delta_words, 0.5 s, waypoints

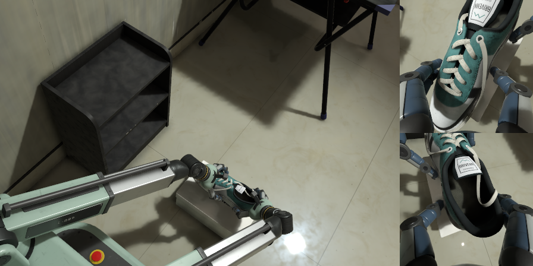R 310 1327 566, -30 75 59, 78 -17 61, 84, tips 0 -50 145, 12 49 147, -12 52 147. L 218 1325 631, 55 82 13, -17 27 -95, 92, tips 0 54 146, 12 -50 147, -12 -60 147. Camera 1571, 9 84 54, 99 -10 0

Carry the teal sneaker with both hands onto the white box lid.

R left 13 down 63 near 3 tipaway 0 close 15t500531496i500475498m500476499 L left 12 down 63 near 3 tipaway 0 close 15t500473498i500522498m500521501
